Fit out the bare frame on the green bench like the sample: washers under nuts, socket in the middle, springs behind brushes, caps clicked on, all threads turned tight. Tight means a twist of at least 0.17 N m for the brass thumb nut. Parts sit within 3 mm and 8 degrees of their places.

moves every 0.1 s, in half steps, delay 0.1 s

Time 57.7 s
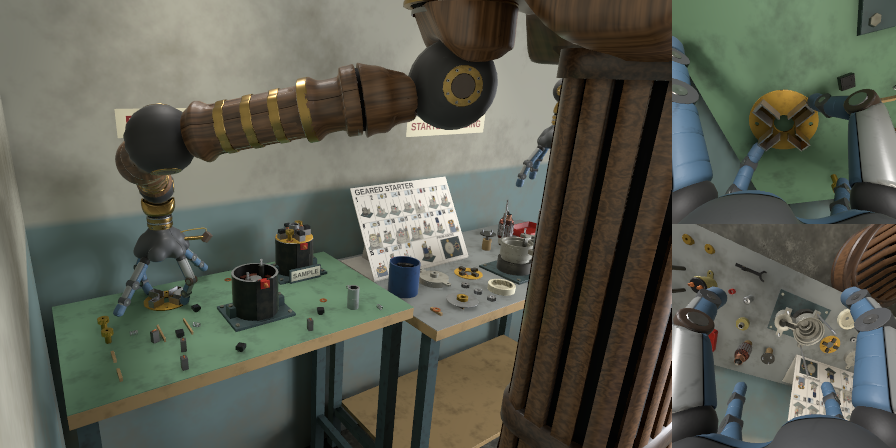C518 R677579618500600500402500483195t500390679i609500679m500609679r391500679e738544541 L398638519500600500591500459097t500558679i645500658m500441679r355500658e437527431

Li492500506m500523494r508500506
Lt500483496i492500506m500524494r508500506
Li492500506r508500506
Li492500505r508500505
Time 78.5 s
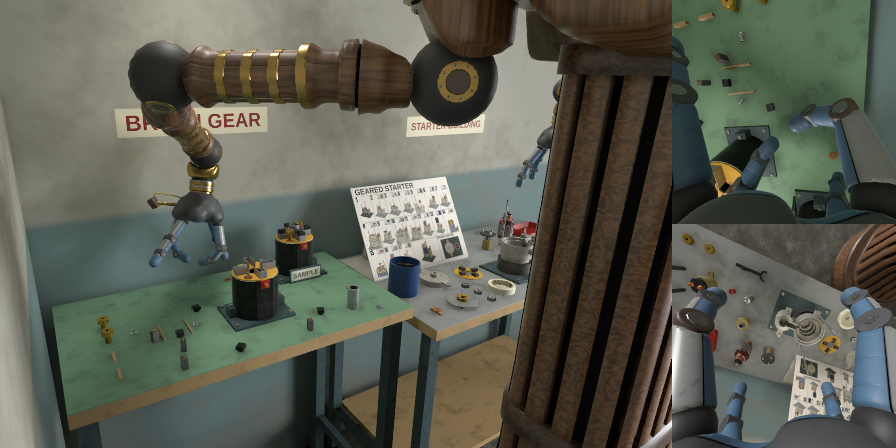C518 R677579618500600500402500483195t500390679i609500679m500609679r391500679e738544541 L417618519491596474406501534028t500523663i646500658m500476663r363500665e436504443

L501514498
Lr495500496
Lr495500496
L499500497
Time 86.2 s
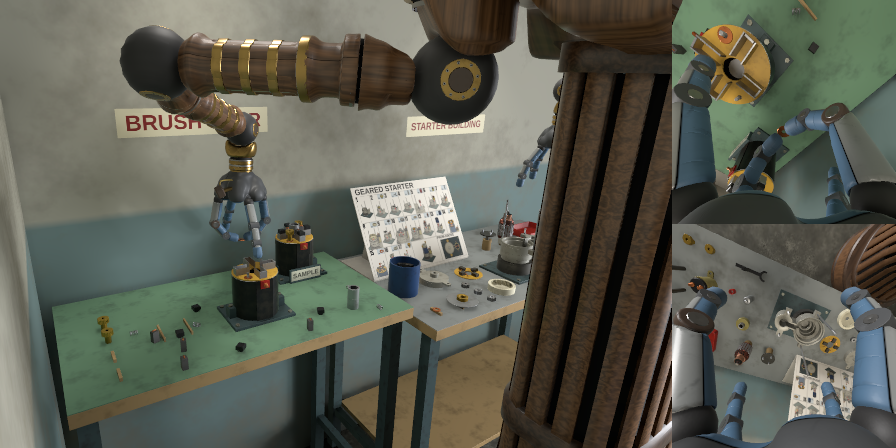C518 R677579618500600500402500483195t500390679i609500679m500609679r391500679e738544541 L446605531497600493418494443013t500515663i622500675m500483664r371500671e435499439

L545500458495420507500e500494493
L544510460495426507500e499500497
L543514462495432507500e499510497
L534520468497452505500e498512499
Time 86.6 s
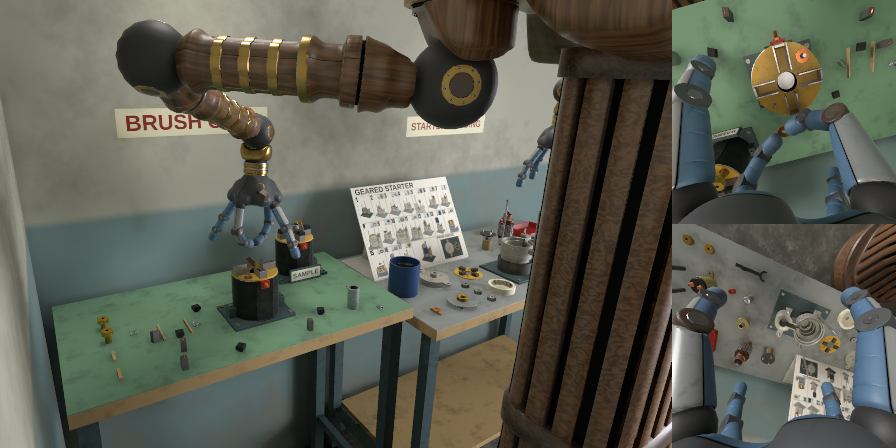C518 R677578618500600500402500483195t500390679i609500679m500609679r391500679e738546541 L455605523496599488463488408013t500515663i622500675m500483664r371500671e435497436

L523526477499476502500
L512522486500492500500
L506518492
L501506498500500500500
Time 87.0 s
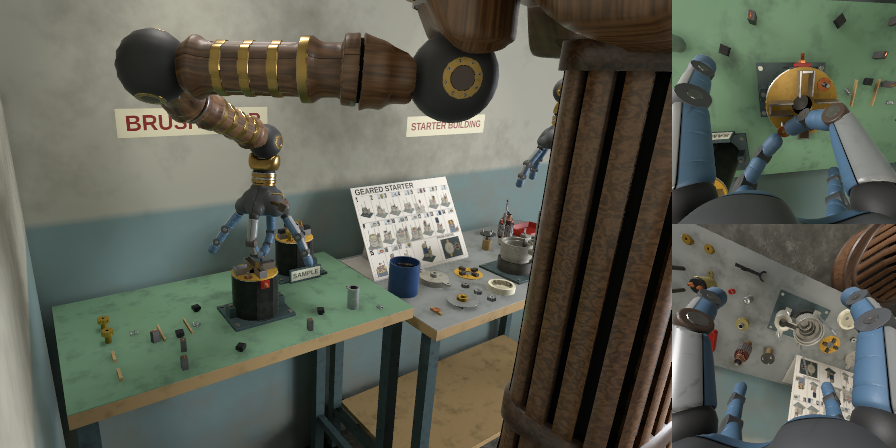C518 R677579618500600500402500483195t500390679i609500679m500609679r391500679e737545540 L460611518497599487480486403013t500515663i622500675m500483664r371500671e435500435

hold
hold
Re494508505
hold
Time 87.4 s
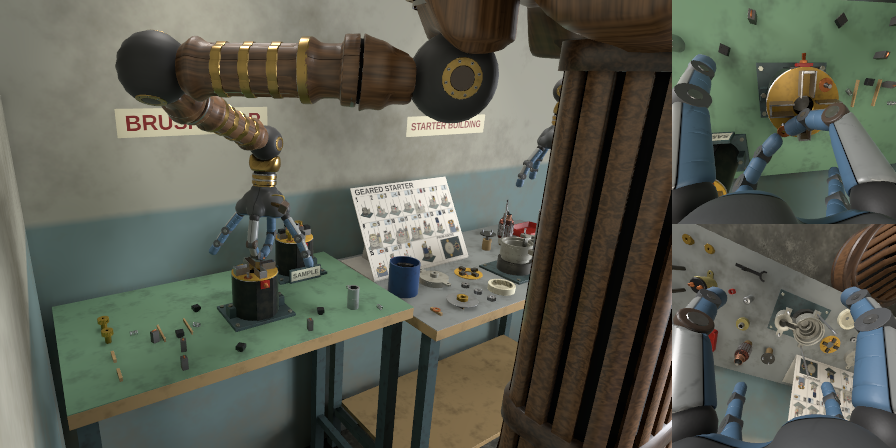C518 R677579618500600500402500483195t500390679i609500679m500609679r391500679e737545540 L460611519497599487480486403013t500515663i622500675m500483664r371500671e435501436

hold
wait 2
Lt500496498m500508494
L501502496
L501508496
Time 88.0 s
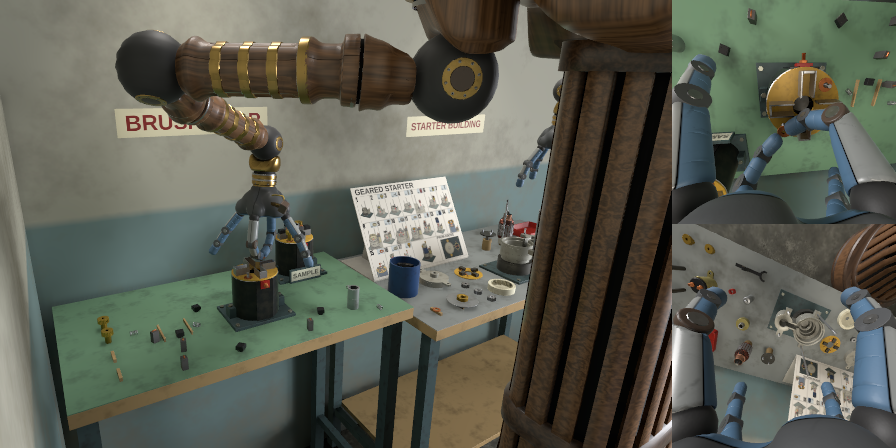C518 R677579618500600500402500483195t500390679i609500679m500609679r391500679e737546541 L460611519497599487480486403013t500515664i622500675m500483664r371500671e435501436

L501508496
L501504496
hold
hold
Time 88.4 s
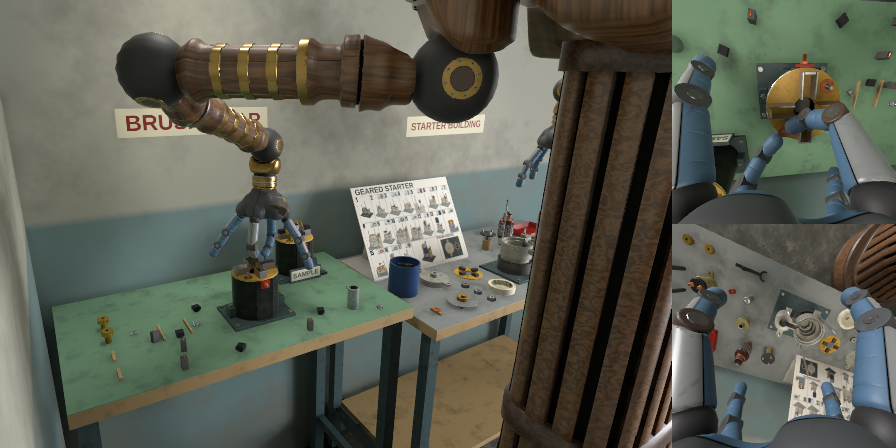C518 R677579618500600500402500483195t500390679i609500679m500609679r391500679e737546541 L460612518497599487480486403013t500516665i622500675m500484663r371500671e435502435

hold
Lt500498498m500503498
L499500497t500500499m500501500
Lt500501500m500499500
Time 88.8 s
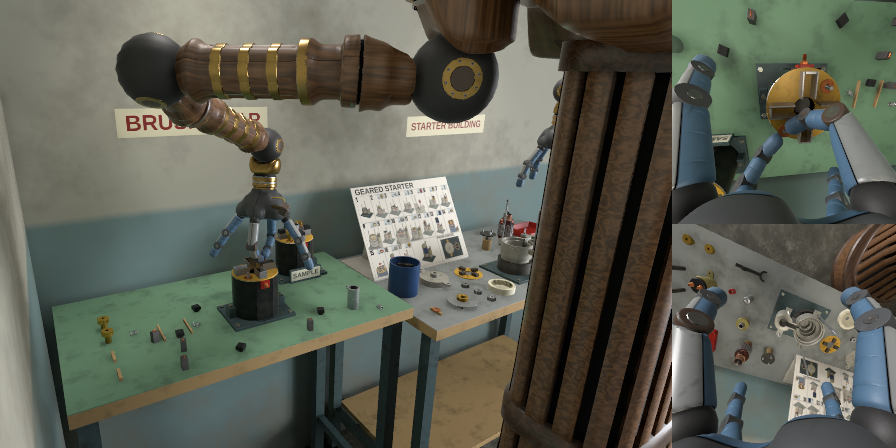C518 R677579618500600500402500483195t500390679i609500679m500609679r391500679e737546541 L460612518497599487480486403013t500516665i622500675m500484663r371500671e435502435

Lt500502500m500498500
Lt500503501m500497500
Lt500504501
Lm500499500
L499500497t500503501
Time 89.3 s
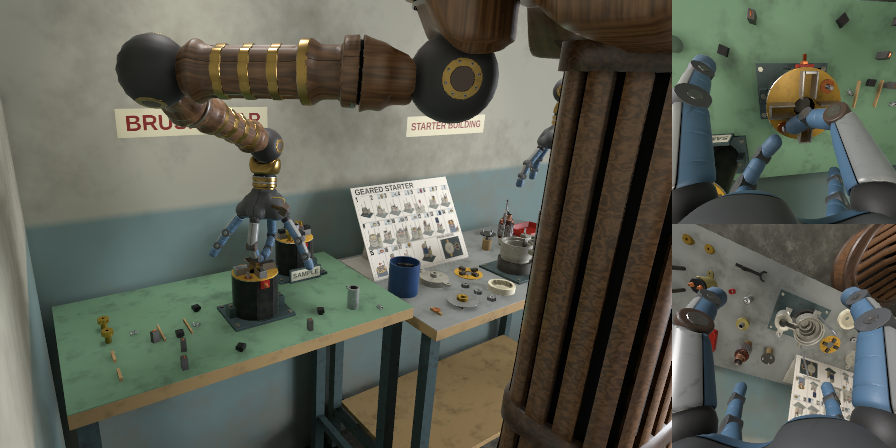C518 R677579618500600500402500483195t500390679i609500679m500609679r391500679e737546541 L460612518497599487480486403017t500518664i622500675m500481663r371500671e435502435

Lt500503501
hold
L499500497
L501500498
hold
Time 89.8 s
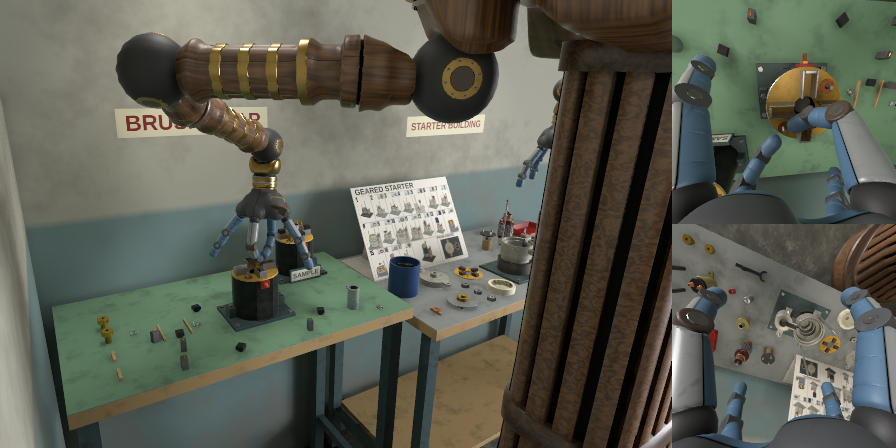C518 R677579618500600500402500483195t500390679i609500679m500609679r391500679e737546541 L460612518497599487480486403019t500520664i622500675m500481663r371500671e435502436

hold
L499500497t500502502
hold
Lt500501502
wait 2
L493484493t500507500i508500495m500495500r494500496
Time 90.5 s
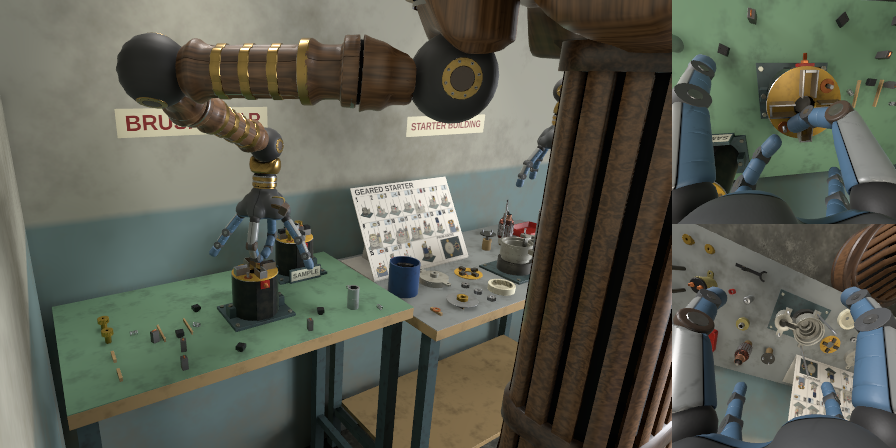C518 R677579618500600500402500483195t500390679i609500679m500609679r391500679e737546541 L460612519497599487480486403019t500520665i622500675m500481663r371500671e435502436

L483468486500496500500t500511499i516500490m500492500r489500492
L457464463502484501500i516500489e498476453
Re497500505 L430470443503468502500t500502498i515500489r492500494e499474427
L412478427507448505500t500498499i510500492r492500493e502482409
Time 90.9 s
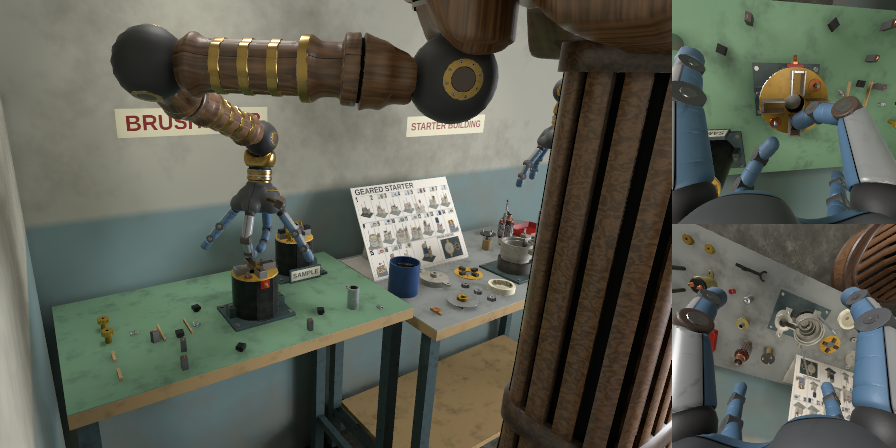C518 R677579618500600500402500483195t500390679i609500679m500609679r391500679e737546541 L456607515497599487485486402035t500529664i635500667m500475663r363500665e435498430

L402488423507432507500t500497499i507500494e506490407
L400502420507426507500i504500497r495500496e510504407
L398504423508424506500i502500498r495500496e513508414
L400510427508424506500e514514427
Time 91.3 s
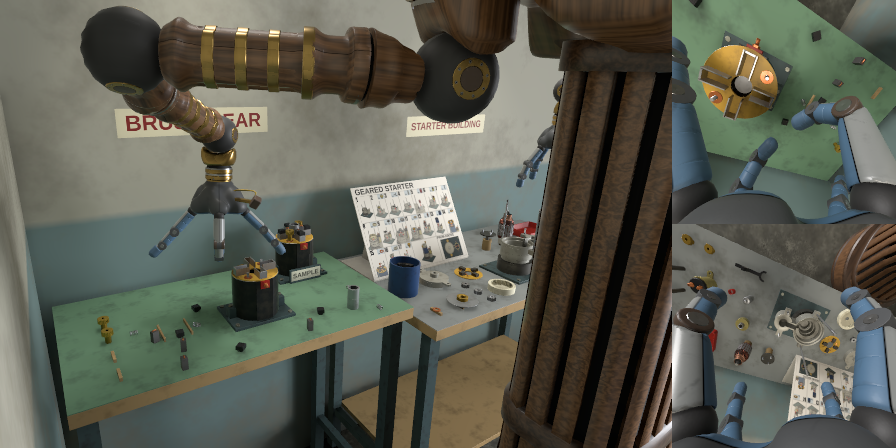C518 R677579618500600500402500483195t500390679i609500679m500609679r391500679e737546541 L435605500498600490532492406035t500527663i645500659m500473663r357500661e436496409

L400520427507426505500r499500499e514520437
L400530430507426505500i504500496r499500499e512532450
L400532434507426505500i505500496e513530456
L402542438506426502500e509538472
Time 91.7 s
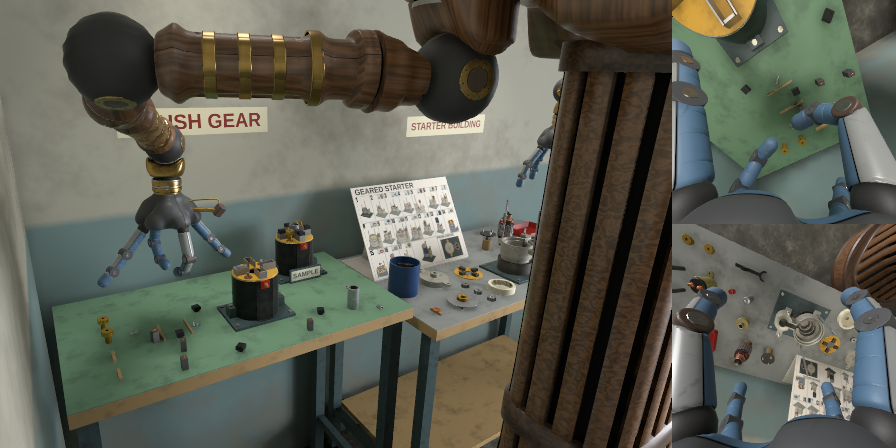C518 R677579618500600500402500483195t500390679i609500679m500609679r391500679e737546541 L413609484500600495579497438034t500527663i642500662m500473663r355500659e439500394

L404550442506428502500e508546481
L412552452505442503500i501500499e503548495
L424548463503460502500e499544512
L450544478501480503500e499536516
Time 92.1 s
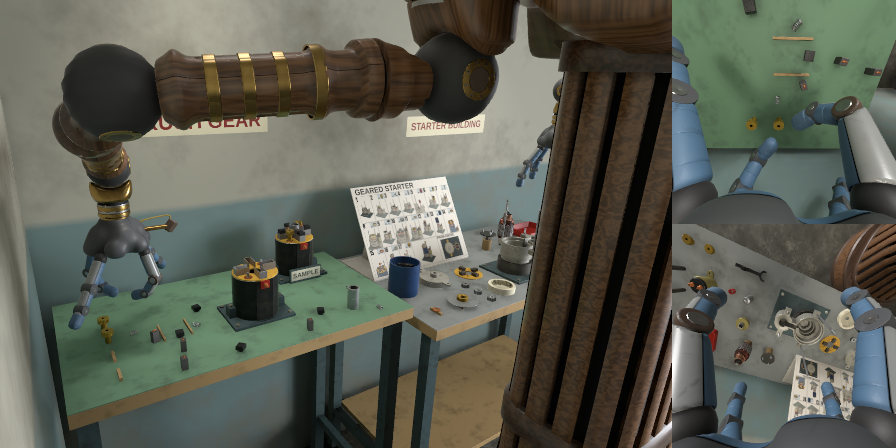C518 R677578618500600500402500483195t500390679i609500679m500609679r391500679e737546541 L392619472501600499599499486034t500527663i646500657m500473663r355500659e441509389

L472534488501494503500e498524513
L491524496
L499510502
hold
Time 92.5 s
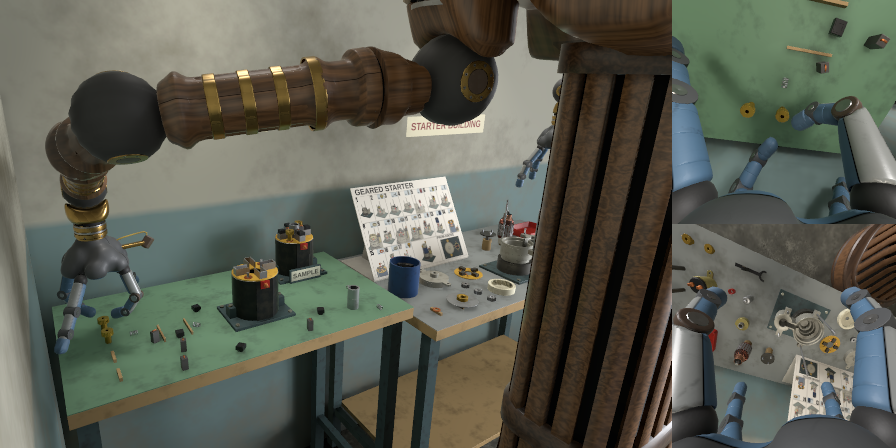C518 R677579618500600500402500483195t500390679i609500679m500609679r391500679e737546541 L384627469501600500600499496034t500527663i646500658m500473663r355500659e441515392

hold
hold
hold
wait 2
L502498501
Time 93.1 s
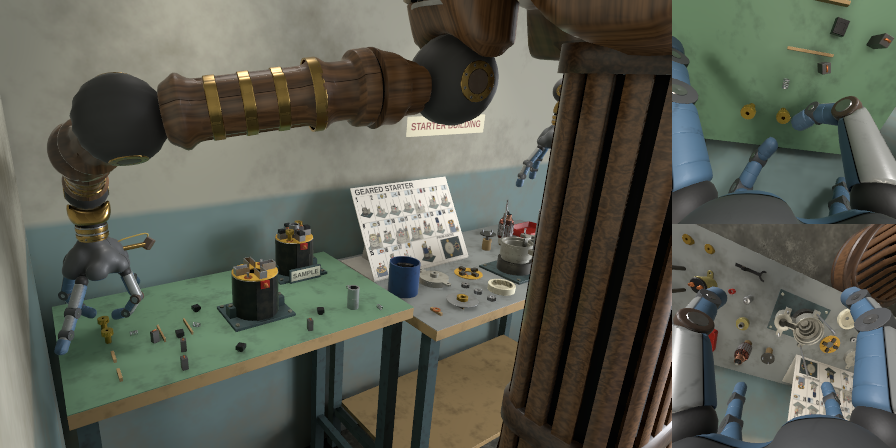C518 R677578618500600500402500483195t500390679i609500679m500609679r391500679e737546541 L384628469500600500600500495034t500527663i646500658m500473663r355500659e440516392

hold
hold
hold
L503512499
L503526499
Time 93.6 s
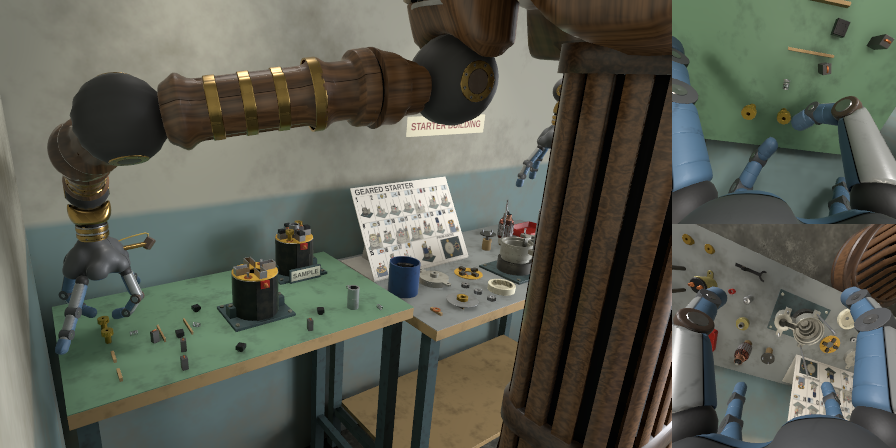C518 R677578618500600500402500483195t500390679i609500679m500609679r391500679e737546541 L384628470500600500600500495034t500527663i646500658m500473663r355500659e440516392

L504538501499500502500
L502540501
L503536499
L501524498t500497500m500503500e500510510
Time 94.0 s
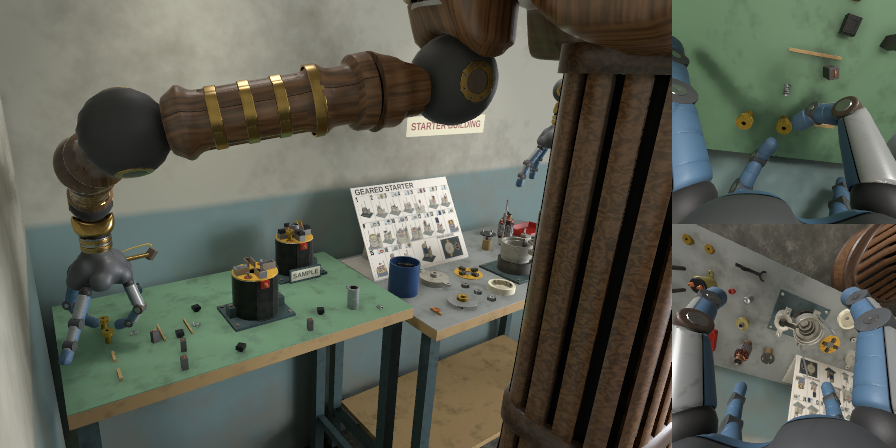C518 R677578618500600500402500483195t500390679i609500679m500609679r391500679e737546541 L384635470500600500600500495034t500527663i646500658m500473663r355500659e441521394

L501510498t500495500m500505500
Lt500495500m500505500
Lt500495500m500506500
L501498498t500495500m500506500
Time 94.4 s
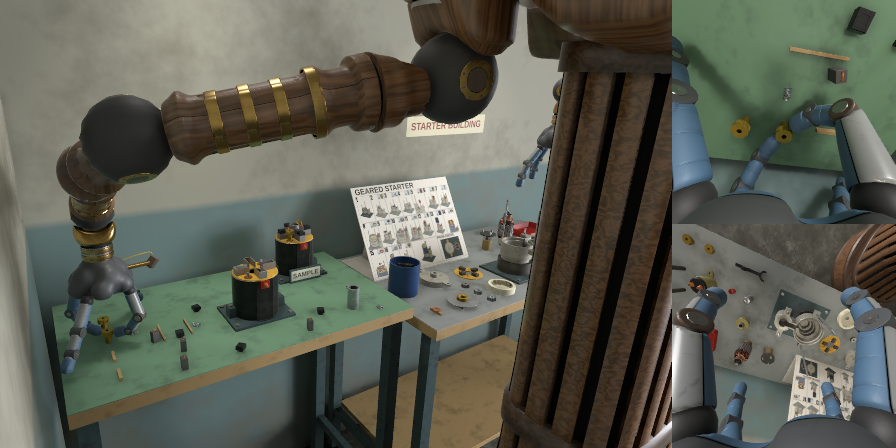C518 R677579618500600500402500483195t500390679i609500679m500609679r391500679e737546541 L384639470500600500600500495026t500523663i646500658m500477663r355500659e441522395

Lt500495500m500506500
Lt500499499m500502498r499500499
Lt500498497i497500502m500506494r501500500
Lt500496496i493500506m500510492r505500504
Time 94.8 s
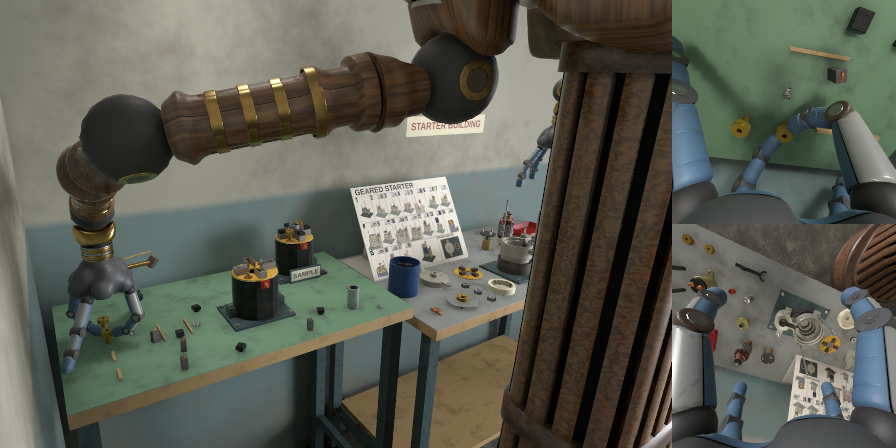C518 R677579618500600500402500483195t500390679i609500679m500609679r391500679e737546541 L384639470500600500600500495020t500519664i646500658m500480665r355500659e441522395

Lt500494496i492500506m500510493r508500506
Lt500494496i492500506r507500505
Li492500506r505500504
Li492500505r502500501
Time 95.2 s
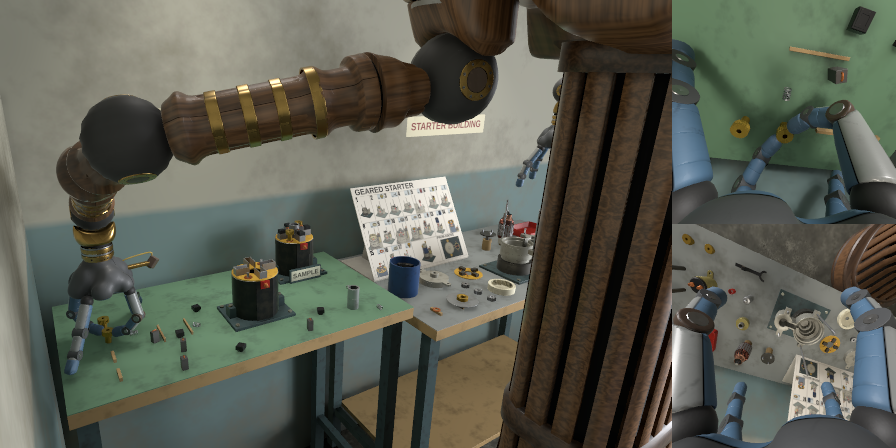C518 R677578618500600500402500483195t500390679i609500679m500609679r391500679e737546541 L384639470500600500600500495019t500519662i638500664m500481662r368500669e441522395

Li492500505m500509495
Li492500505r499500499
L501496498i492500505
L501484498i492500505
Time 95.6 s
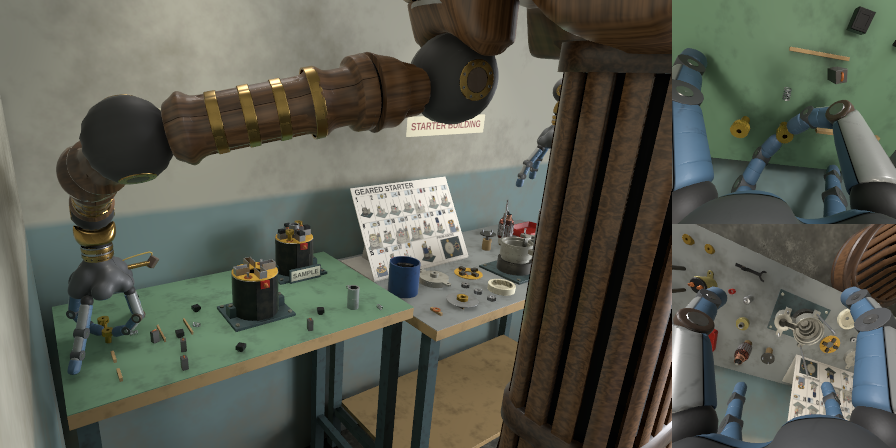C518 R677578618500600500402500483195t500390679i609500679m500609679r391500679e737546541 L384639470500600500600500495019t500519662i629500670m500481662r375500674e441522395

L503472499i491500504
L511462502i492500504r496500497
L521458505500496500500
L548450516500486500500e499468487
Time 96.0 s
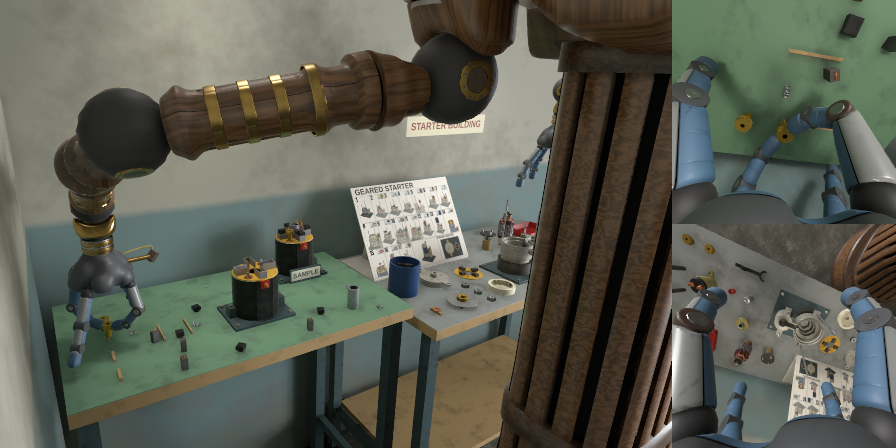C518 R677578618500600500402500483195t500390679i609500679m500609679r391500679e737546541 L385634470499600500600501495019t500519662i618500675m500481663r375500674e441519393

L574444526500474500500e501456481
L591440533500462500500e500458486
L600440534501452498500e501464488
L605440538501448498500e500466493
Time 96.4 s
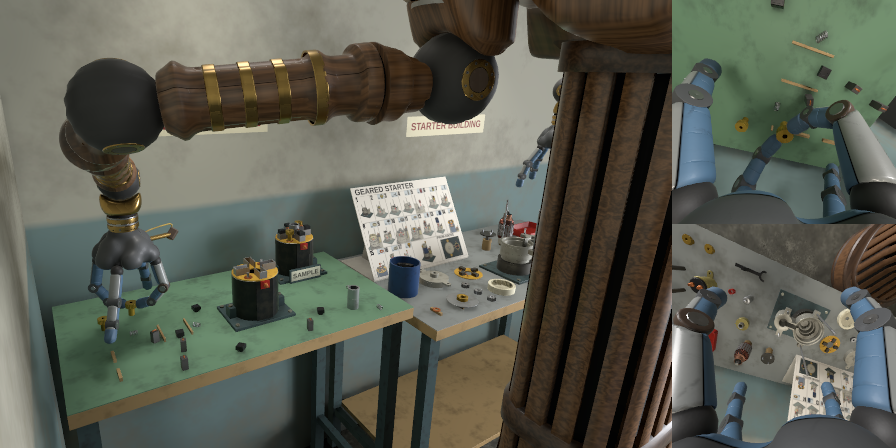C518 R677579618500600500402500483195t500390679i609500679m500609679r391500679e737546541 L399623475499600499599501514019t500519662i616500677m500481663r377500675e441511389

L607444539501448498500e498474503
L607448542501448498500e496480509
L609454543499448497500e492480519
L612462545499448497500e490492529
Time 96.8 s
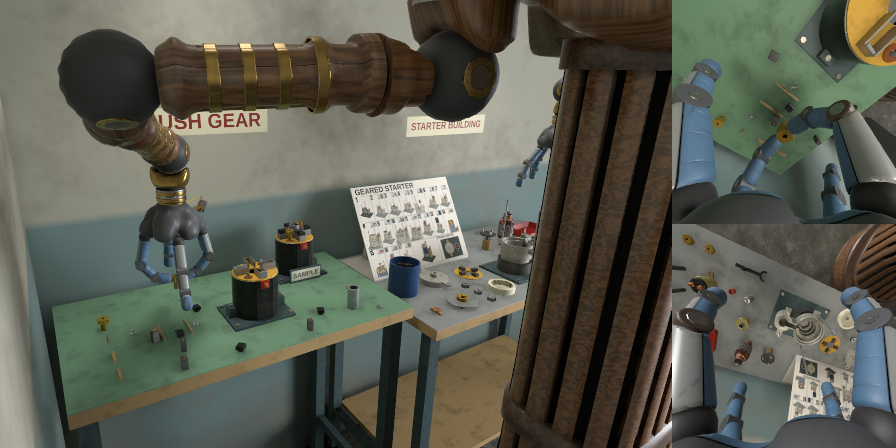C518 R677578618500600500402500483195t500390679i609500679m500609679r391500679e737546541 L422610484498600500586502551019t500519662i616500677m500481663r377500675e441504388

L610466544501450498500e490498529
L605478541501458498500e488506538
L594492535499468497500e487510544
L567504526501482498500
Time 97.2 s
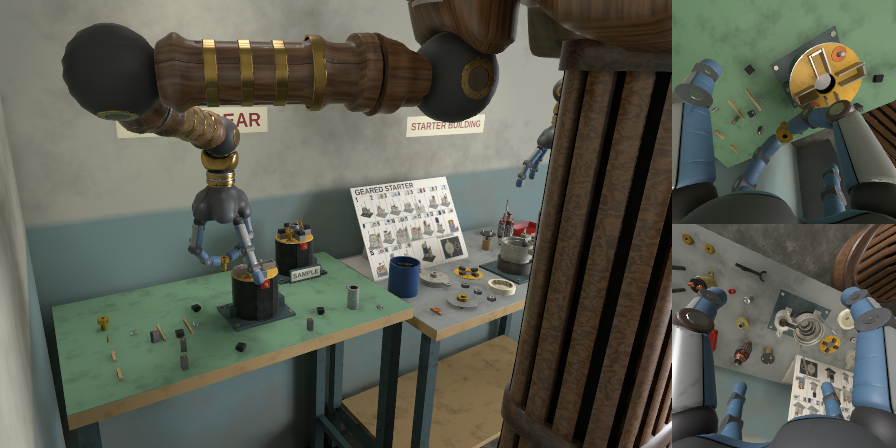C518 R677579618500600500402500483195t500390679i609500679m500609679r391500679e737546541 L446604493499600500562501578019t500519662i616500677m500481663r377500675e439503394

L539516514501494498500
L517516504
L506512499
L499506497
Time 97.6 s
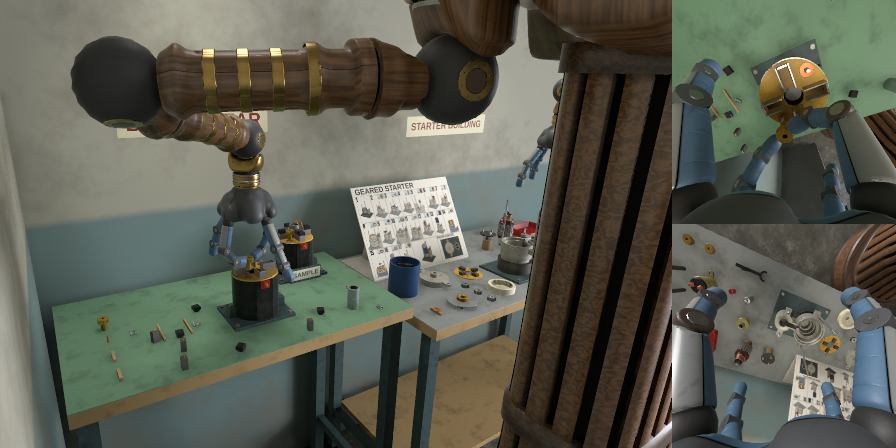C518 R677579618500600500402500483195t500390679i609500679m500609679r391500679e737546541 L456606498499600500555501583019t500519662i616500677m500481663r377500675e438506400

hold
hold
hold
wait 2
L499498494
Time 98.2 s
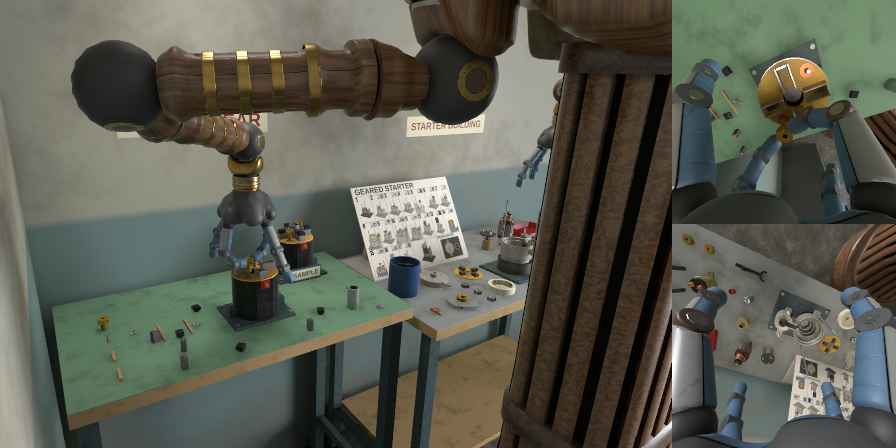C518 R677579618500600500402500483195t500390679i609500679m500609679r391500679e737546541 L456607498500600500555500583019t500519662i616500677m500481663r377500675e438507399

hold
hold
hold
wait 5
L498502499
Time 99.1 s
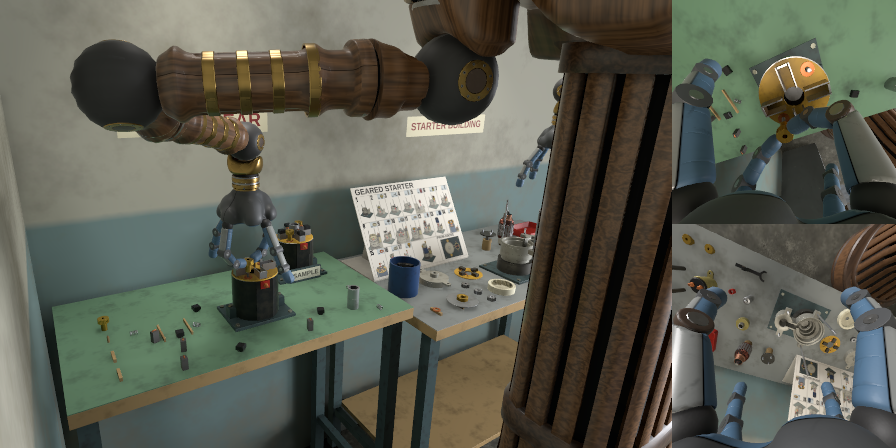C518 R677579618500600500402500483195t500390679i609500679m500609679r391500679e737546541 L456607497500600500555500583019t500519662i616500677m500481663r377500675e438507399

L497506501500498500500
L497508501
L498508499
hold
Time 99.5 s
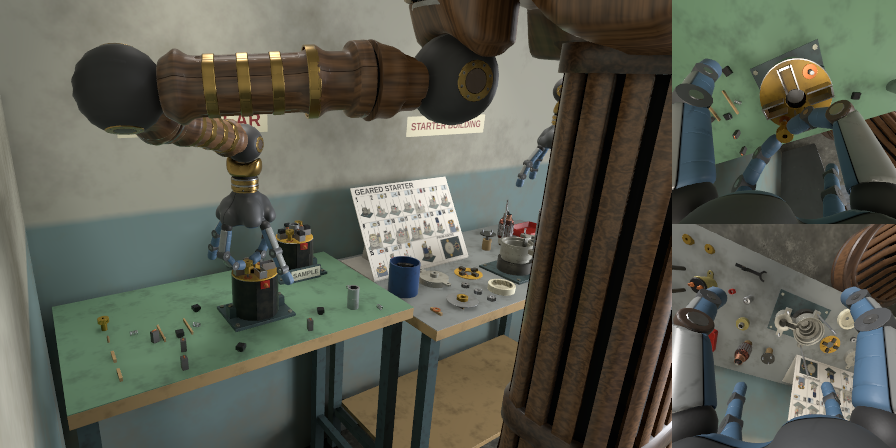C518 R677579618500600500402500483195t500390679i609500679m500609679r391500679e737546541 L455608498500600500555500584019t500519662i616500677m500481663r377500675e438508400

hold
hold
L501502498
L501504498
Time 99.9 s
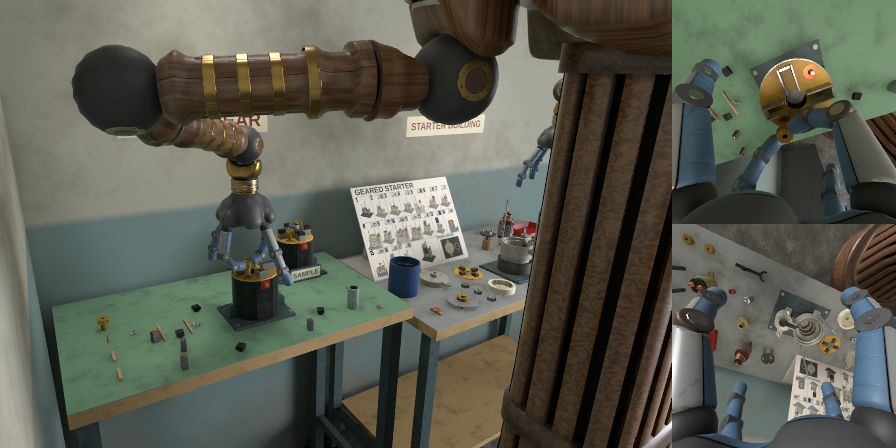C518 R677579618500600500402500483195t500390679i609500679m500609679r391500679e737546541 L455609498500600500555500584019t500519662i616500677m500481663r377500675e438508400

L501504498
L499502497500508500500
L501500498500542500500e497484508
L501500498500578500500
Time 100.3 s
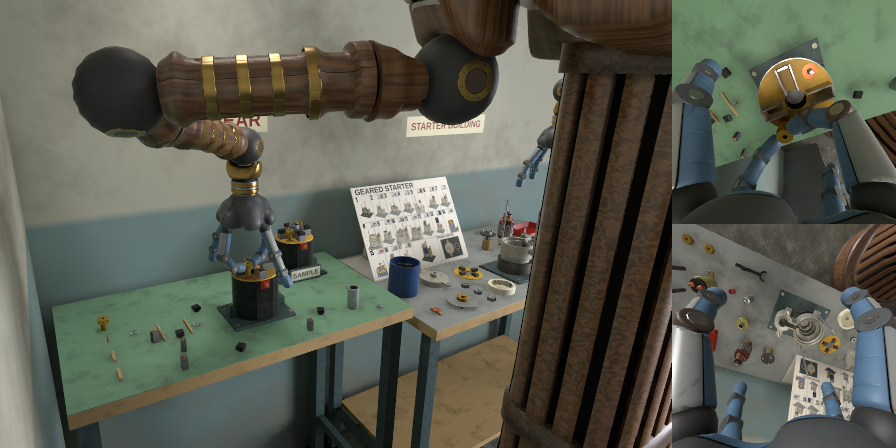C518 R677579618500600500402500483195t500390679i609500679m500609679r391500679e737546541 L455610498500600500560500580018t500519662i616500677m499481663r377500675e438508400

L500500500500596500500e495472514
L501500498501598498500
L503500499501596498500e495476514
L501500498500596500500
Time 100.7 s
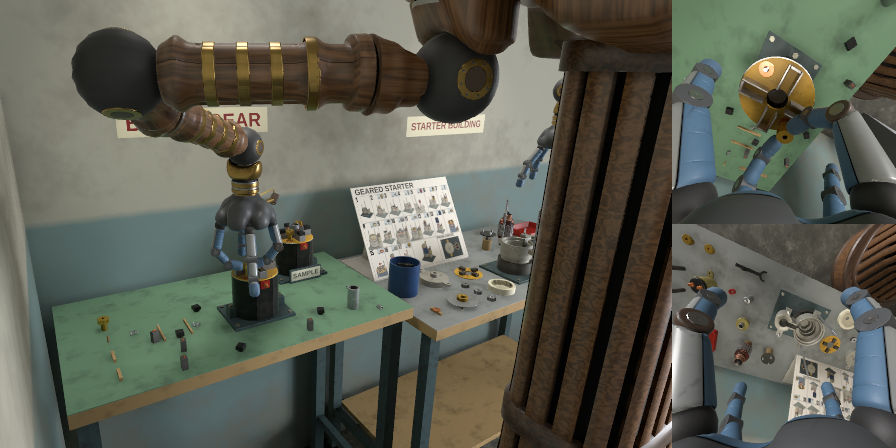C518 R677579618500600500402500483195t500390679i609500679m500609679r391500679e737546541 L455610498500600500598500522018t500519662i616500677m499481663r377500675e437503402

L501500498500596500500e497476515
L501500498500594500500
L501500498500592500500e498478513
L501500498500594500500
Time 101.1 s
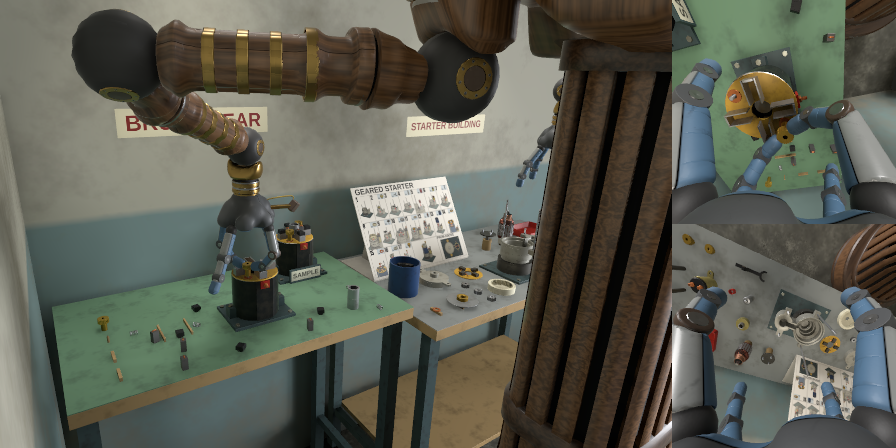C518 R677579618500600500402500483195t500390679i609500679m500609679r391500679e737546541 L456610498500600500588500452018t500519662i616500677m499481663r377500675e436497404

L501500498500594500500m503509494e498478513
L501500498500594500500
L499500497500594500500e499480519
L499500497500594500500
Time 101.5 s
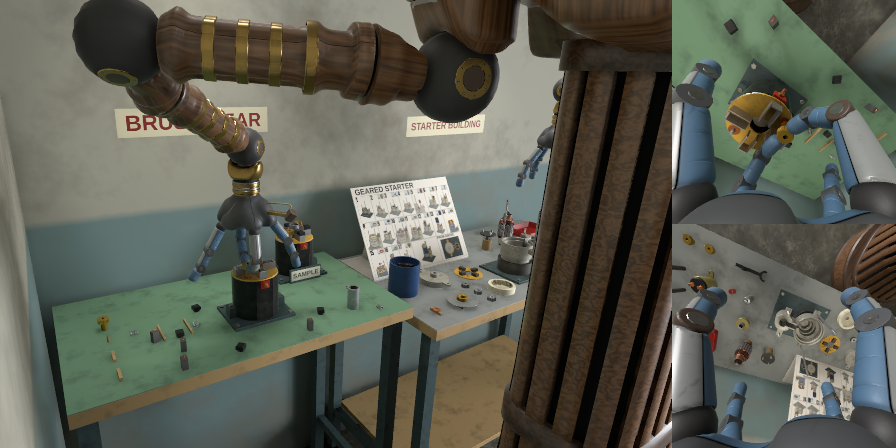C518 R677579618500600500402500483195t500390679i609500679m500609679r391500679e737546541 L456610498500600500534500406018t500519662i616500677m499481662r377500675e436493406

L501500498500594500500
L501500498500594500500e500482514
L501498498500594500500
L501498498500594500500e500482517
